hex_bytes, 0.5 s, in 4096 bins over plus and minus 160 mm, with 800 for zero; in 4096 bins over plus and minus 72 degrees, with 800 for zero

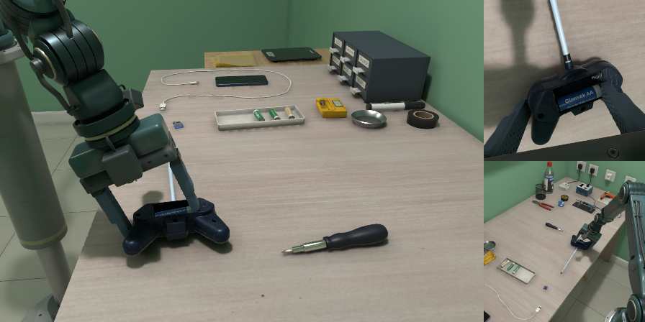R -110 306 387, 31 95 -2, 93 -30 21, 82. Camera 1096, 0 51 86, 100 1 0

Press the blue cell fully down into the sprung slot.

82E7DB7F27FE8197CD532
